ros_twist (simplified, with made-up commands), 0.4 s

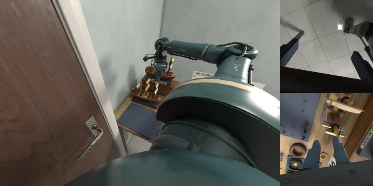R 345 -541 281, 0 -1 -100, 73 -69 1, 26. L 76 426 76, -1 1 -100, -1 -100 -1, 110. Base. Head -49 41. Camera 84 -63 621, 49 -57 -66, -75 -66 0

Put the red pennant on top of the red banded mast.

right_twist: {linear: {x: -0.068, y: 0.071, z: -0.072}, angular: {x: 0.00, y: 0.01, z: 1.25}}
right_gripper: {position: 0.026}
left_twist: {linear: {x: 0.000, y: 0.000, z: 0.000}, angular: {x: 0.00, y: 0.00, z: 0.00}}
left_gripper: {position: 0.110}
cmd_vel: {linear: {x: 0.000, y: 0.000}, angular: {z: 0.000}}
head: {pan: 0.00, tilt: 0.00}
